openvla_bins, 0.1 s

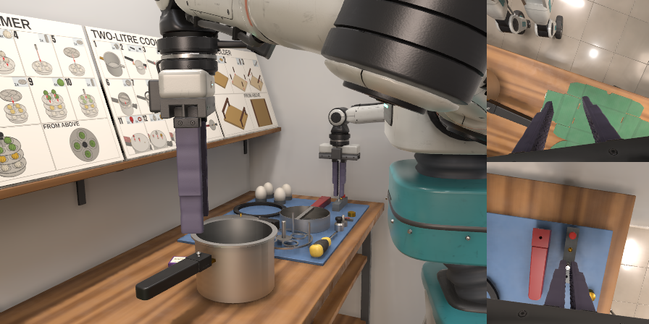R 326 104 1455, 3 98 17, 89 6 -46, 8. L -57 62 508, 2 99 16, 0 16 -99, 55. Base. Camera 412, -3 -99 -16

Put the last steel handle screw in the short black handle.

123 121 120 128 118 125 0 128 128 128 128 128 128 110 128 128 128
